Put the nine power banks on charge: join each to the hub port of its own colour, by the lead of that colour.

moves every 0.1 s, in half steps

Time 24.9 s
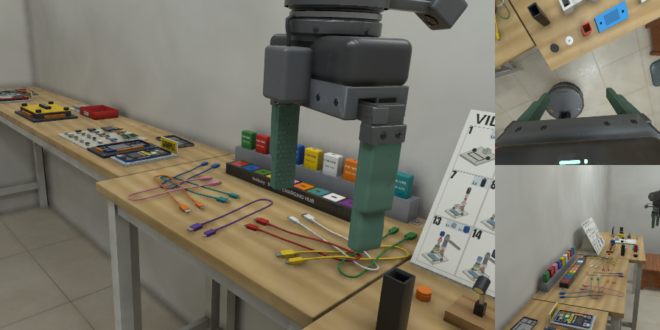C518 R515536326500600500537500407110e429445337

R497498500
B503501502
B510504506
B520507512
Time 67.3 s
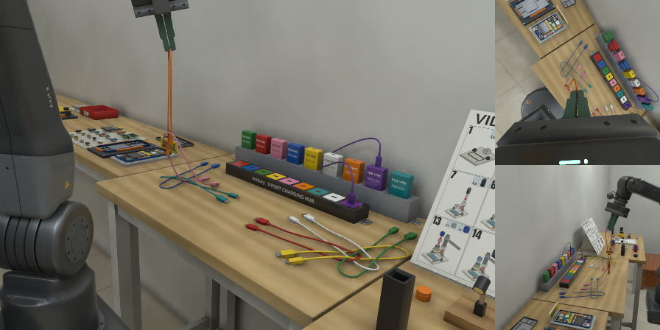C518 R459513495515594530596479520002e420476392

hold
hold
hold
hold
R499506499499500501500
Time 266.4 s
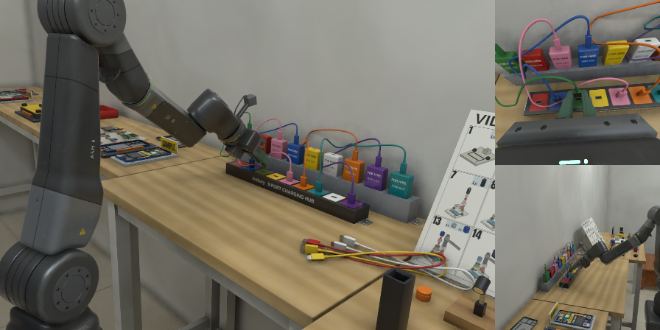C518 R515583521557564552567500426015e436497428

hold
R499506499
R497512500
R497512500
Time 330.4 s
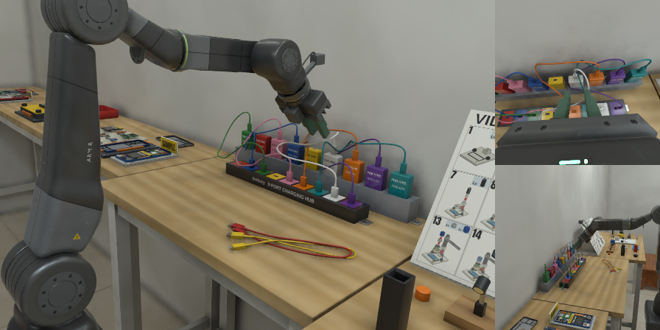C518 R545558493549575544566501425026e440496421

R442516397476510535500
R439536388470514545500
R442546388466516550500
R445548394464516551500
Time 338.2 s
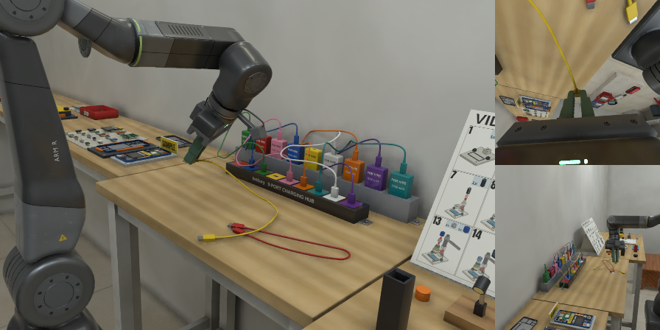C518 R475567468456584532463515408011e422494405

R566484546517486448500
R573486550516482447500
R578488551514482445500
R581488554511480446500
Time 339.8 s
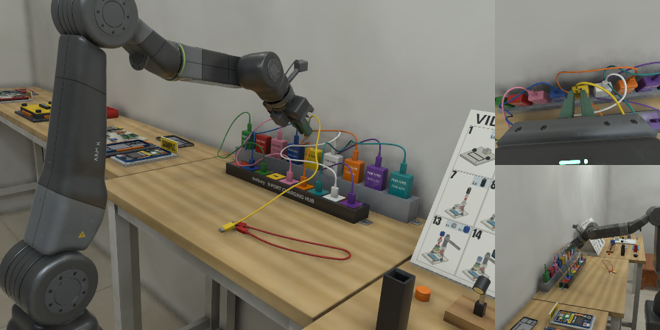C518 R543562516555566552566503425011e442498428

R534520522497498492500
R516516509
R504508501
R499504499
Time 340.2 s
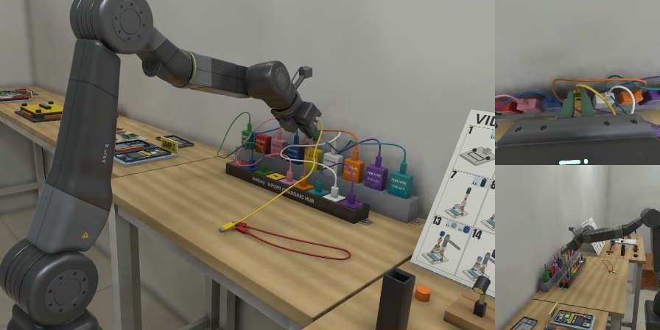C518 R547565519557564551567500426011e446500433

R499504499
hold
hold
hold
hold
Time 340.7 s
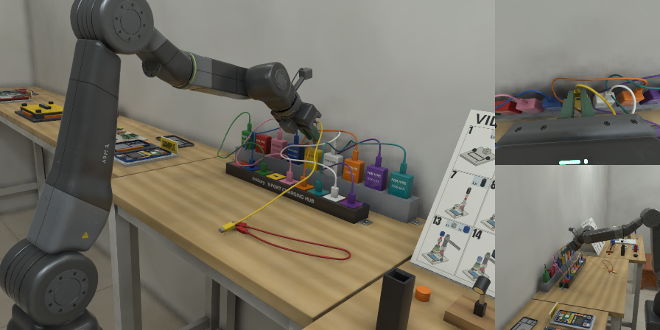C518 R547566519557564551567500426011e446500433

hold
hold
R498498496
hold
hold
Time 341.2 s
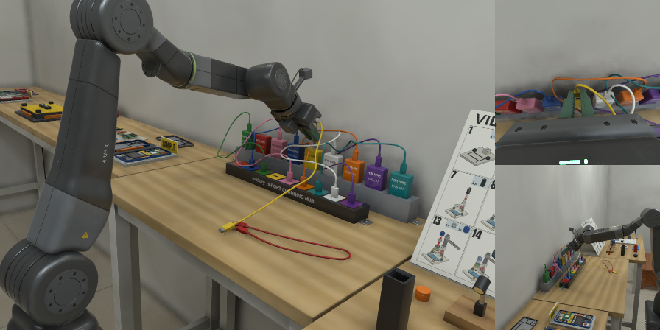C518 R547566518557564551567500426011e446500433

hold
R504502504
R510506509
R510510509
R507506504
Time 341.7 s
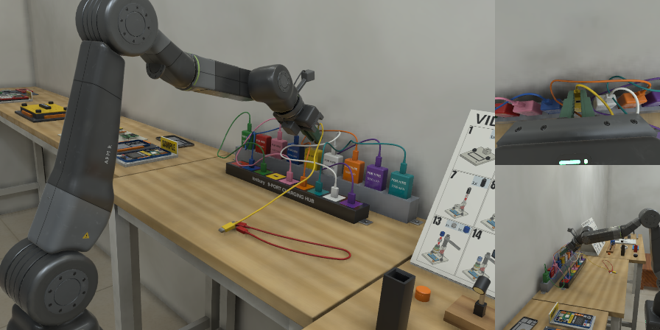C518 R549567520557564551567500426011e448501435

R498502496
R490500491
R485498489
R490498491
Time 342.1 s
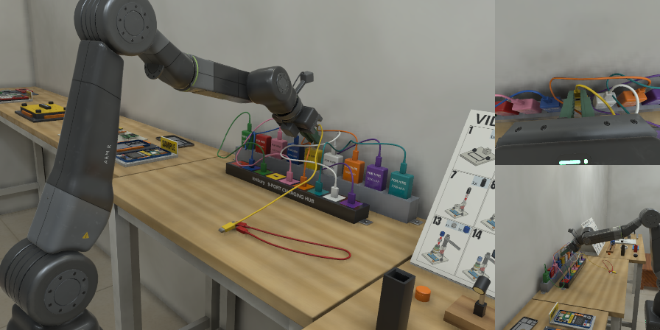C518 R548568519557564551567500426011e447501434

hold
R497500497
R499504499
R499508499
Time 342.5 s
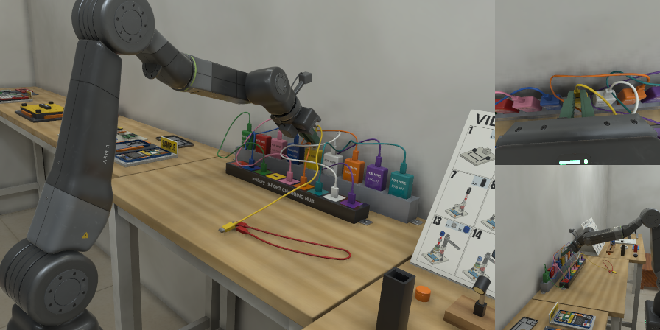C518 R547568518557564551567500426011e447500433

R499510499
R499512499
R499514499
R499518499
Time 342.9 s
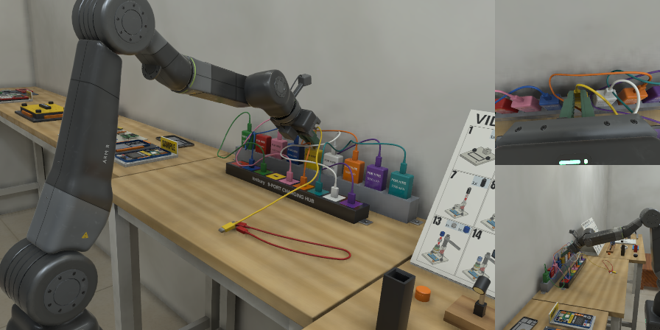C518 R547569518558563552567500426011e447501433

R499522499
R501526499
R501528499
R500526497
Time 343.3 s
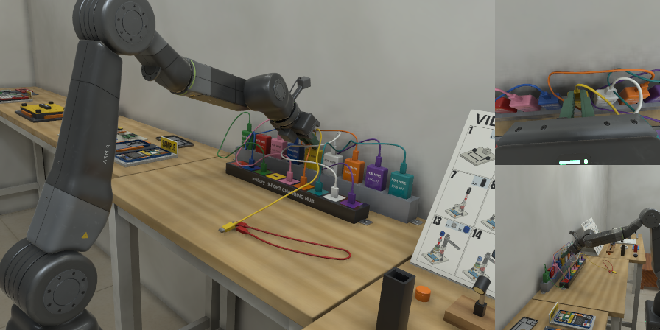C518 R547570518558562552567500426011e447501434

R501528499
R501526499
R501514499
R501504499
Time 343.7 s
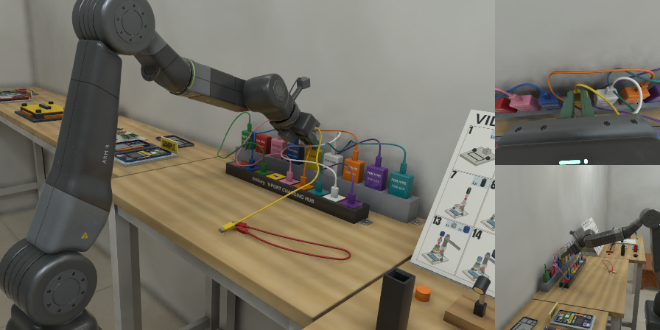C518 R547570518558562553567500426011e447501434

R500500497
hold
hold
hold
R500500500500500500519
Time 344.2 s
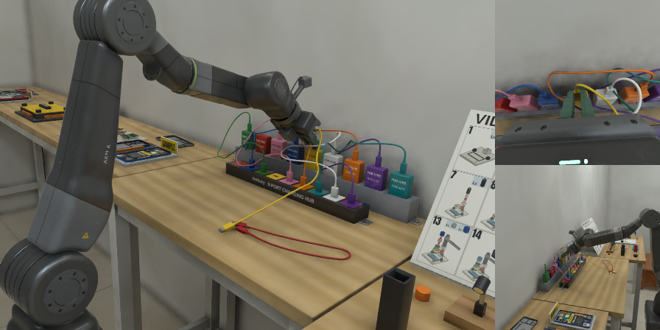C518 R547570518557564551567500426011e447501434

hold
R499500499
hold
hold
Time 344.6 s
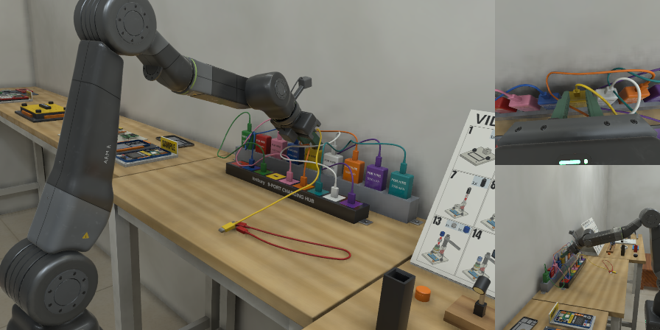C518 R547571518557564551567500426030e447501434

hold
R496494496
R490490491
R481478483
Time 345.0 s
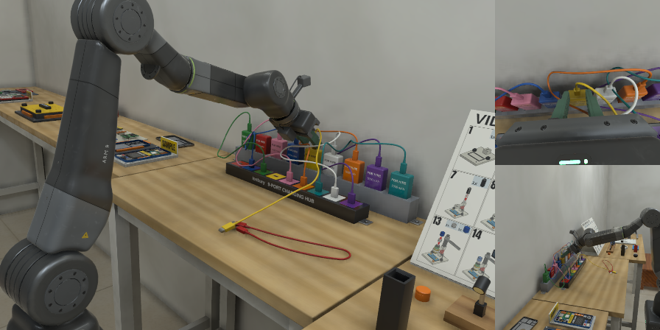C518 R546569517557564551567500426030e446500433

R473468473
R466460466
R458454462
R454460453496500504500
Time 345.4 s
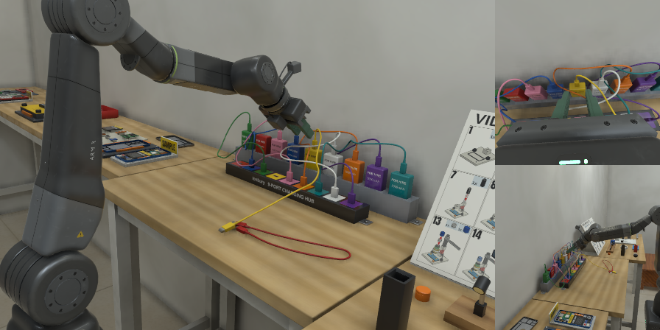C518 R538561510557564551567500426030e439497425

R449478435486502512500
R448502423474506523500
R450524418465508533500
R455536419462508539500
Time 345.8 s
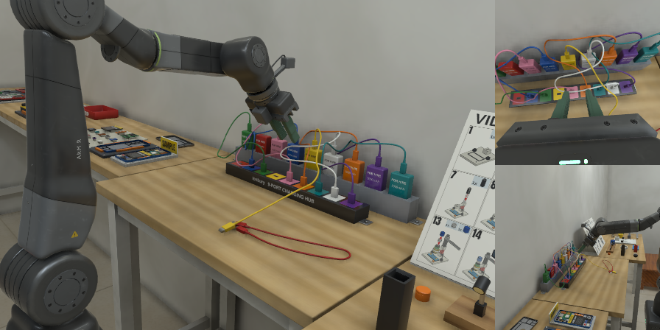C518 R528562494545582535564497423030e432495416

R458540421462506542500
R458540424461506543500
R460540428460506545500
R461540433461506546500
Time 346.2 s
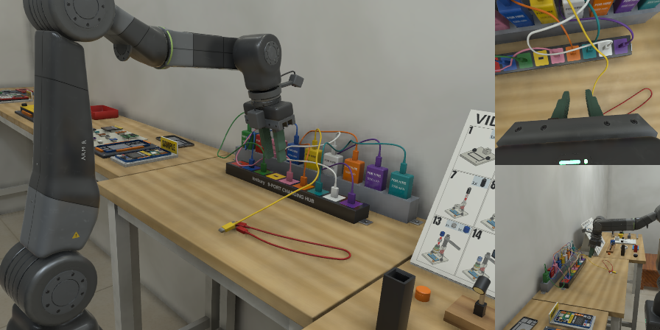C518 R519571478517598508562495422030e435496418

R463540437464504546500
R463538440466504547500
R464536441466504547500
R468534446467504548500
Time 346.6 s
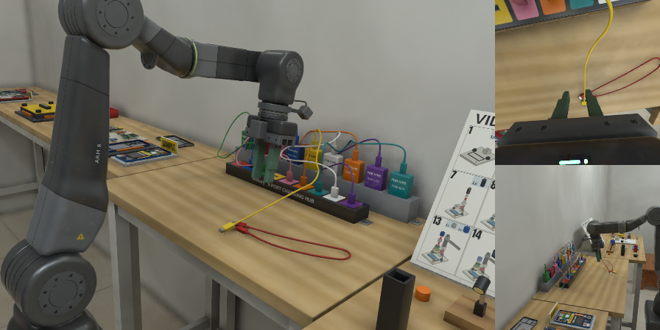C518 R511579465483597483561497421030e444498426

R468534449467504548500
R471532455470504545500
R474530463475502540500
R479528470482502529500
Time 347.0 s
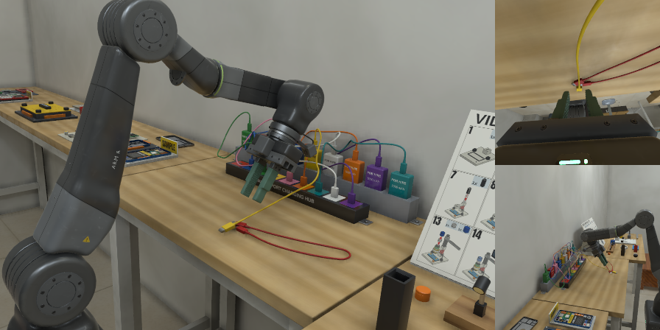C518 R505586456454582466560500420030e456503433

R483530477485502519500
R488524486491502510500
R494514495
R497506497
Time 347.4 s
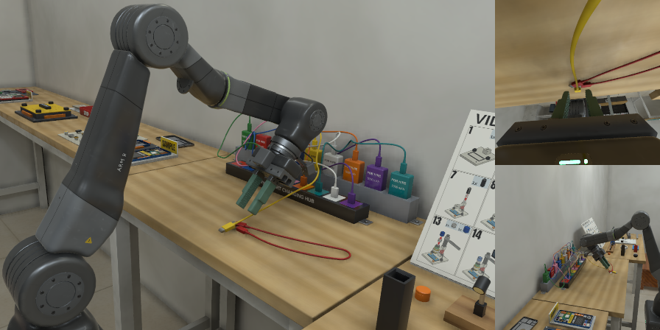C518 R503590454448577462559500419030e460505436

R499504499
R500504500
hold
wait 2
R499498499500500500491
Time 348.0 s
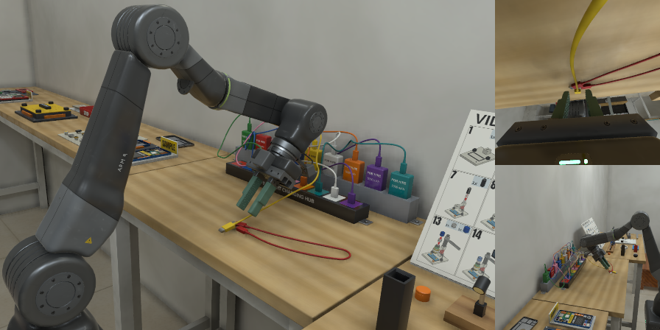C518 R504591454448577462559500419030e460506436

hold
hold
hold
R491500495
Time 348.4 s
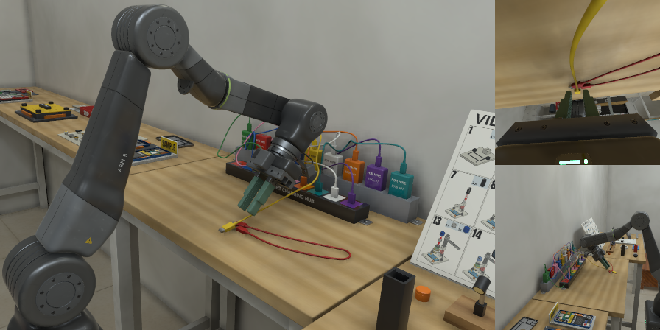C518 R504591454448577462559500419021e460506436

R481500485
R471500479501502499500
R466504475500504500500
R466508475500504500500
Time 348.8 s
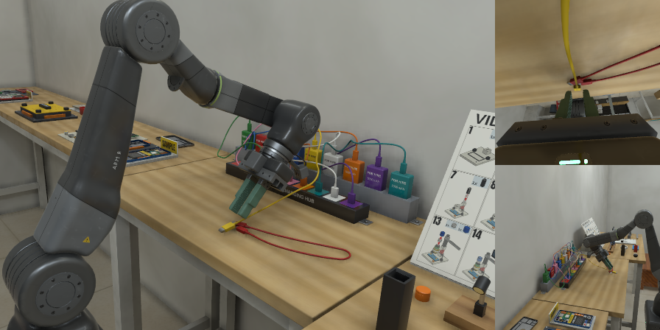C518 R498591450448577463558500419021e456503433

R472510480
R479512484500502500500
R488516492
R496516496
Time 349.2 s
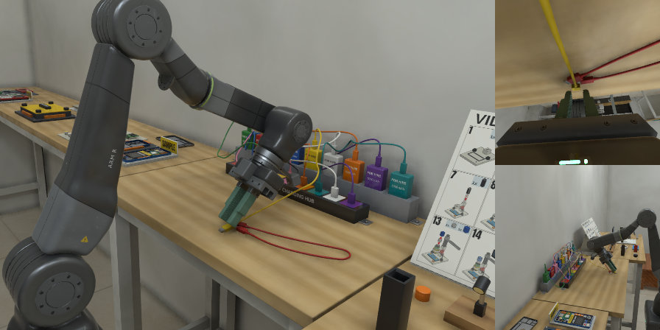C518 R494594447447577463557500418021e454502431

R499516499
R500512500
R503504503
R504500504
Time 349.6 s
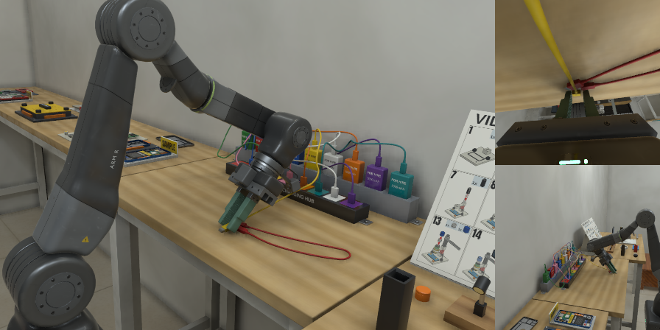C518 R494597447447577463557500418021e455503432

R507500504
R506502503
R501504501
hold
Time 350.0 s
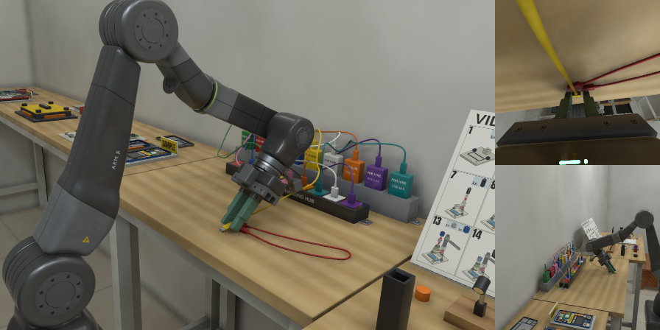C518 R495597448447576463557500418021e457503433

hold
R500502500501500499479
hold
hold
hold
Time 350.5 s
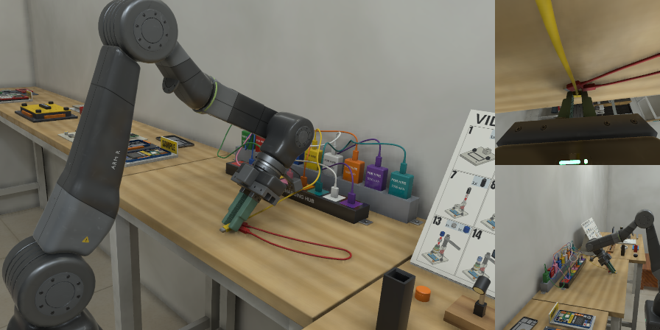C518 R495597448447577463557500418015e456503433

hold
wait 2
R499494499500500500500
R499486499
R499474499
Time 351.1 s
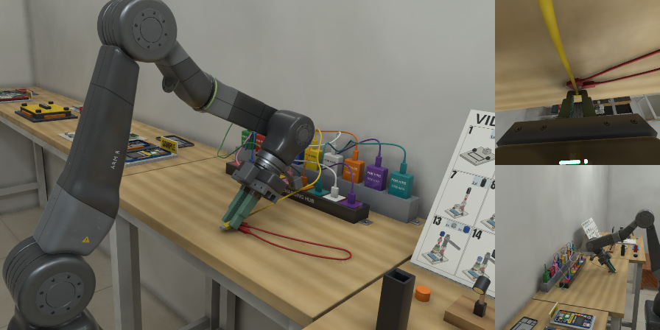C518 R495595448447577463557500418015e456503432

R500468500501500499500
R503464508507500490500
R509464519512498478500
R514470532517496467500
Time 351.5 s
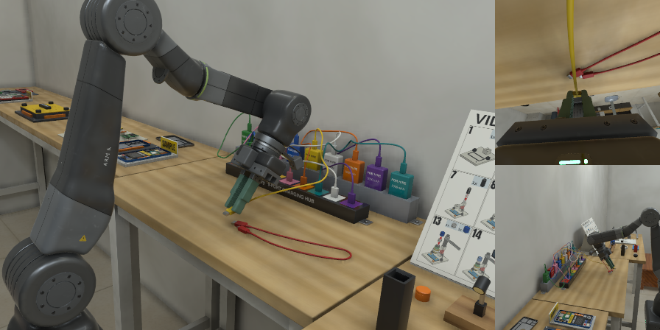C518 R497588451457584468557498418015e451500429

R521478543520494456500
R525480553524494452500
R527482560527494452500
R530484565527494452500
